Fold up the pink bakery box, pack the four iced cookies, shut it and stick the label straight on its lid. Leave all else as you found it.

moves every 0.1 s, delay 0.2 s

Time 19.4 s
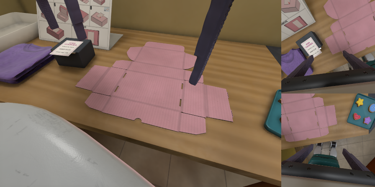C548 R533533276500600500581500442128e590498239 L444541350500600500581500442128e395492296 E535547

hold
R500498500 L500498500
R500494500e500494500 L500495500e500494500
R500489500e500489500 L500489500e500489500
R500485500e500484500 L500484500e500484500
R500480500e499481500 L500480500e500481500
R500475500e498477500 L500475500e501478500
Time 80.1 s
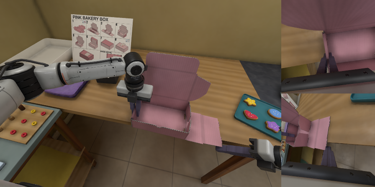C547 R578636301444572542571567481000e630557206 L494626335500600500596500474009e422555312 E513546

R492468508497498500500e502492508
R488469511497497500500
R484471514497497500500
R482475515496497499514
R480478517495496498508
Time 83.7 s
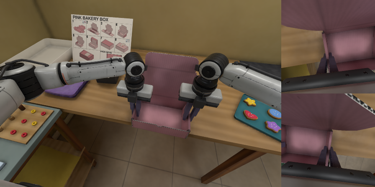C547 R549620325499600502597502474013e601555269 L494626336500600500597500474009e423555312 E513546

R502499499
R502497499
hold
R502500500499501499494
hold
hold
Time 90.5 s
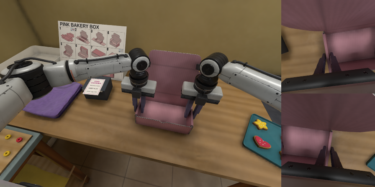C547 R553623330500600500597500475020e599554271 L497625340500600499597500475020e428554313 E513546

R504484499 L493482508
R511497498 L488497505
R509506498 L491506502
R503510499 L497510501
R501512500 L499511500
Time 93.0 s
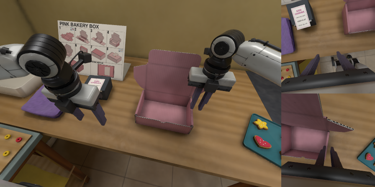C547 R555607330500600500597500476020e601547271 L457598311503599513597500476074e381541290 E513546

hold
R501500499
hold
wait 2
R527501498503494500512
R555501496505489500524
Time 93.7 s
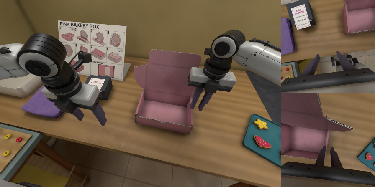C547 R555607330500600500597500476020e601547271 L457598311503599512597500476074e381541290 E513546

R567501495506487501500
R566501494506487501530e536497459
R565500494507487500500e531496460
R565500495507487499512e526496461
R565501495506487500500
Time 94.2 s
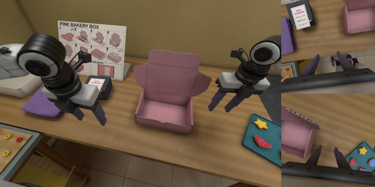C547 R578608328499600508600502492054e617547255 L457598311503599513597500476074e381541290 E513546

R565500495506487500512
R564500494506487500500
R562503495506487500505
R548517497505490499500
R531529500504494499500 L500500500
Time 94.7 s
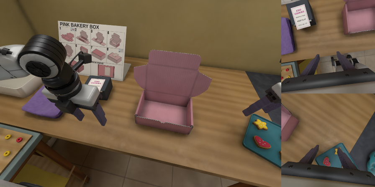C547 R617608324494598520598502519080e628546236 L457599311503599512597500476074e381542290 E513546

R515523500502497499500
R504508500
hold
hold
R499507499500500500497
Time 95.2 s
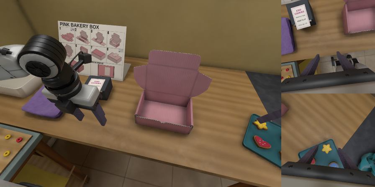C547 R632617324492597525595500530085e628549232 L457599310503599512597500476074e381542290 E513546

R498513498500500500496
R498515498500500500508
R498514498500500500497e500502499
R499515499e500500500
R500514500e499503501
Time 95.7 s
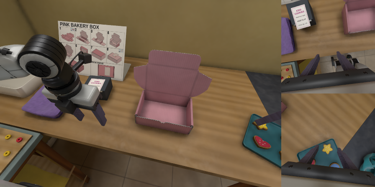C547 R631621323492597525595500530081e628551232 L457599310503599512597500476074e381542290 E513546

R500513500
R500513500500500500497
R500508500
R499504500500500500497
hold
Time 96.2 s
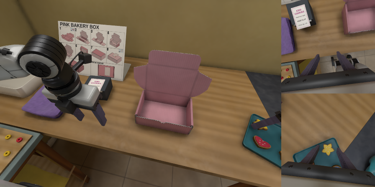C547 R631628323492597525595500530075e628552232 L457599311503599513597500476074e381542290 E513546

R499503499499500501497
hold
R499503499499500501497
hold
R499503499499500500497
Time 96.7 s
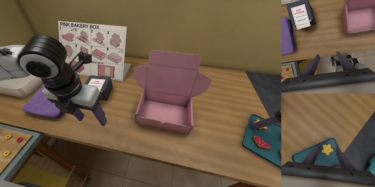C547 R631629323493596526596499530069e628552232 L457599311503599513597500476074e381542290 E513546

hold
R499503498499499501497
hold
R500501500499500501497
hold
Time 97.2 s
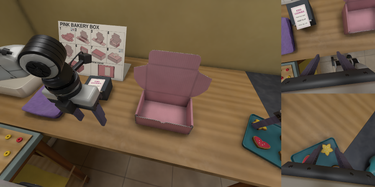C547 R631629323493596525595499530061e628553232 L457599311503599513597500476074e381542290 E513546

R500500500500500500497
hold
R500500500500500500497
hold
hold
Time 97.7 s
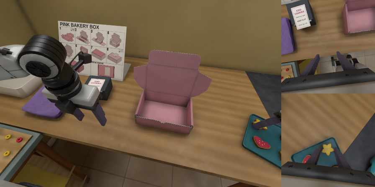C547 R631629323492597525595500530054e628553232 L457599310503599512597500476074e381542290 E513546

hold
R499481500
R497463501
R488462503500502500500
R476472505500504500500
R462484509500507500500
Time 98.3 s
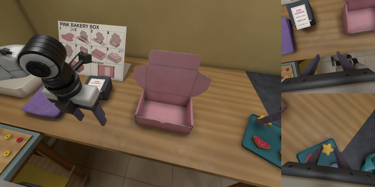C547 R630619323492597525596500529053e629550232 L457599311503599513597500476074e381542290 E513546

R450492512500509500500e495499515
R444496513500509500500e493498520
R444496513500509501500e490502524
R445496512500509501500e487504527
R444497512500509501500e484503530
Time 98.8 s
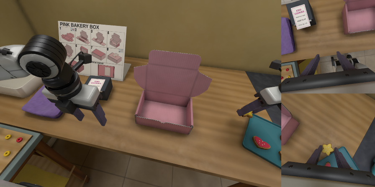C547 R606612329497597526599499515053e627548237 L457599310503599512597500476074e381541290 E513546

R444496512500509501500
R445496512500509500500
R445496512500509500500
R444496512500510501500
R444496513500510501500
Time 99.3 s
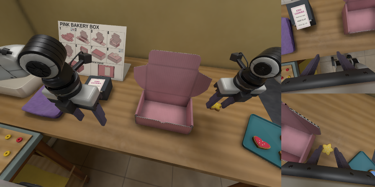C547 R575610336501597526600500498053e618550253 L457599310503599512597500476074e381542290 E513546

R444496513500509500500e462499534
R445496512500509500500e459497532
R449496511500508500500e459496528
R468498507501505500500
hold
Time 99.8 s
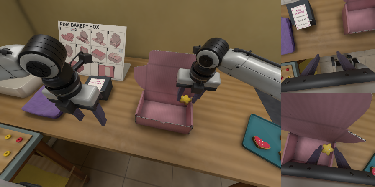C547 R545608342505597525598500480053e598550272 L457599310503599513597500476074e381542290 E513546

hold
R501500500500500501500
R499500500
R499503500
R500518500
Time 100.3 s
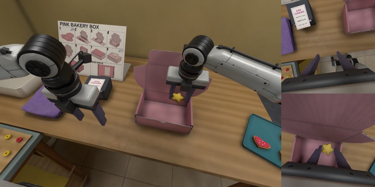C547 R540608344506597525597500477053e591550276 L457598311503599513597500476074e381541290 E513546

R501534500
R500540500
R500537500
R500529499
R500520500500500500514
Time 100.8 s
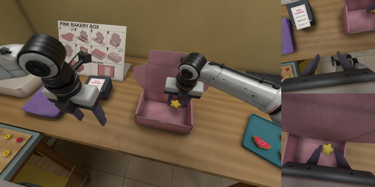C547 R540622344506597525597500477053e591556275 L457599310503599512597500476074e381541290 E513546

R500511500
hold
hold
hold
hold
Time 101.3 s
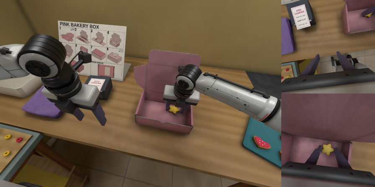C547 R540629344506597525597500477067e590561274 L457599311503599513597500476074e381541290 E513546

R500496500
R500476500e503485503
R501455500
R508451497500502500500
R519461493500503500503
R539477488499506500500
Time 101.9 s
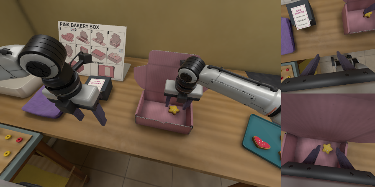C547 R540622344506597525597500477067e591555275 L457599310503599512597500476074e381542290 E513546

R556491482499510500505
R564499479500512500500e542498467
R565501479500512500503e540495464
R565500479499511500500
R565500479499511500500
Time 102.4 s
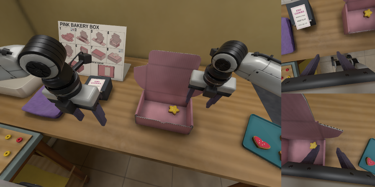C547 R559608337509597525594501465072e608551265 L457599310503599512597500476074e381542290 E513546

R565501478499512499500
R566501478499512499504
R565500479500511500500
R565500479500511500503e517491464
R565500478500512500500
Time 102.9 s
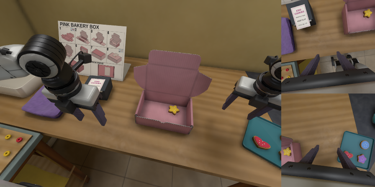C547 R595608325514597522584500446079e624549243 L457599311503599512597500476074e381542290 E513546

R566499479500512499500
R565500478499511499500
R562503480500511500503
R550517484500509500500
R535529490500506499500
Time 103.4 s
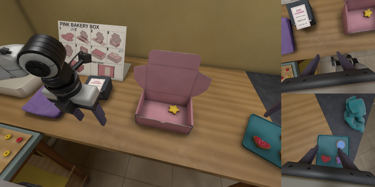C547 R634608312518597518569500428082e631545225 L457599310503599512597500476074e381541290 E513546

R517522496
R505507499
hold
R500500500
R500502500500500500497
